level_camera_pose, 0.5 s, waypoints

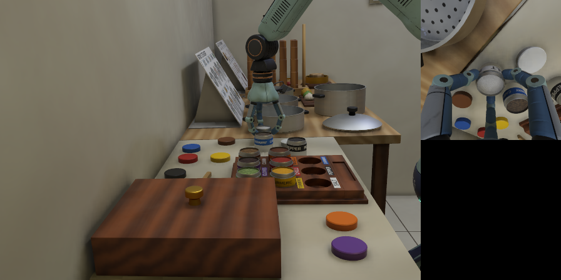R 146 327 1245, 0 100 0, 13 0 -99, 46, tips 0 -32 145, 26 15 145, -27 16 145. Base. Camera 367, -2 27 96, 100 6 0
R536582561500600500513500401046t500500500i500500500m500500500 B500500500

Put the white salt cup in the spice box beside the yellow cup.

R537571557500600500512500401032t500520492i474485487m527484487
